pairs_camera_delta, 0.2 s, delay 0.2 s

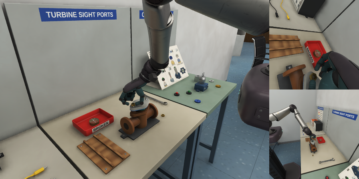R -11 73 754, 1 91 41, -100 -1 6, 14, tips 17 27 106, 17 67 108, 6 43 74, -10 40 66, -21 40 59. Base. Camera 505, -1 -92 -40

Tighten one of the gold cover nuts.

position x=+0 y=+1 z=-2 rotation rx=-1.3 ry=-54.3 rz=-24.1 thumb thumb_x=+0 thumb_y=+0 thumb_z=+0 index index_x=+0 index_y=+0 index_z=+0 middle middle_x=+0 middle_y=+0 middle_z=+0 little little_x=+0 little_y=+0 little_z=+0 | base forward=+0 left=+0 turn_left=+0.0
